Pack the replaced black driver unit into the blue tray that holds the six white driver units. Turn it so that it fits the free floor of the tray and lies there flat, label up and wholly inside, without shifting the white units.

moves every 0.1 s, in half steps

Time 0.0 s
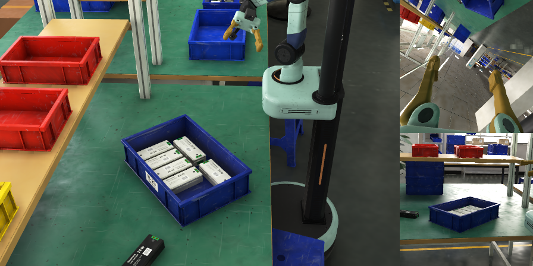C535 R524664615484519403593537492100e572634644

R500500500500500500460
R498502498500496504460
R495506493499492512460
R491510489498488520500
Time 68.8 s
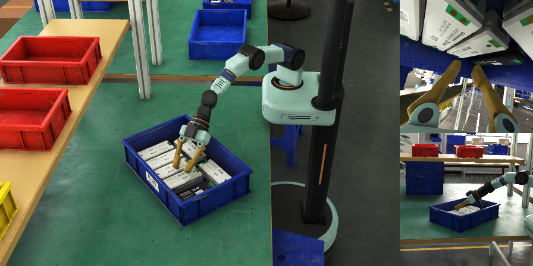C535 R472731539461561431587500450024e531673613

R520418533496494502500
R523422541496494502500
R527430547498494502500
R527440547498496502500
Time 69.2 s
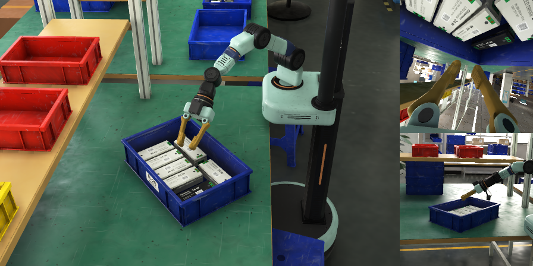C535 R477713548462558428589500454024e536659620

R525450543498496500500
R522460537
R519468530500496500500
R512482519
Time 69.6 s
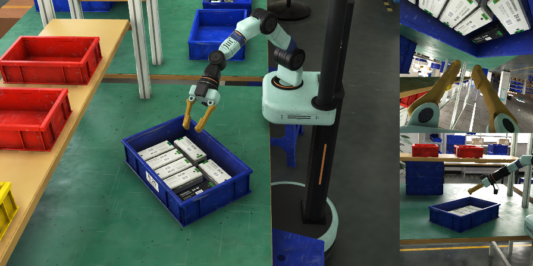C535 R482703556464557427590500456024e542650627

hold
hold
hold
R500500500500500500540
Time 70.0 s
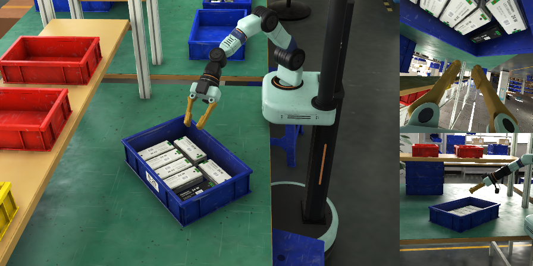C535 R483703557464558426590500456024e542650628

R500498500500500500540
R500500500500500500540
R500500500500500500540
R500500500500500500540
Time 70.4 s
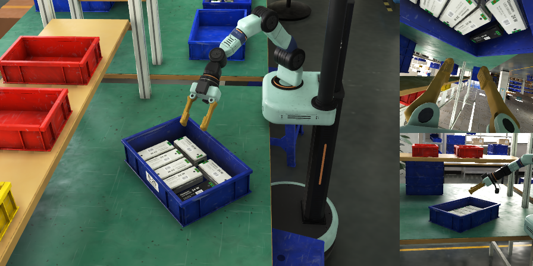C535 R483703557464558426590500456063e542650628

R500498502500500500517
hold
R500500500
hold
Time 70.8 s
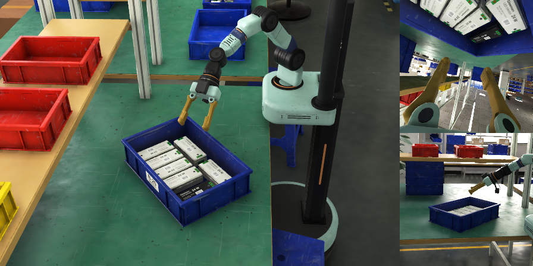C535 R483703557464558426590500456072e542650628

hold
hold
hold
hold
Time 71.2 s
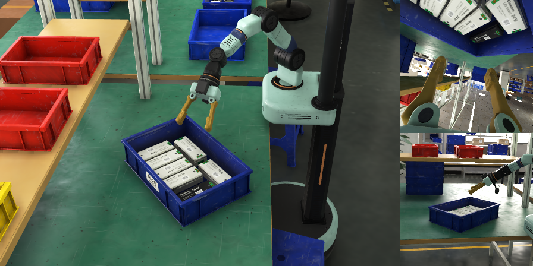C535 R483703557464558426590500456080e542650628

hold
hold
hold
hold
